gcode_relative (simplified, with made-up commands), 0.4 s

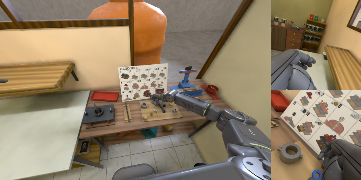R 556 -223 53, -4 25 -97, 95 32 4, 27, tips 13 12 90, 13 66 92, 5 37 62, -9 34 55, -18 33 50. L 398 420 482, 79 25 -56, 30 -95 0, 81, tips 13 10 103, 18 -89 104, 3 -89 105, -11 -90 102, -24 -88 86. Base. Head -9 46. Camera 132 -12 668, 69 -10 -72, -15 -99 0

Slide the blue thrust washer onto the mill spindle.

T1 G91 G1 X2.2 Y-16.8 Z-6.2 A1.9 B2.0 C-1.3 S26.6
T2 G91 G1 X0.1 Y-0.4 Z0.1
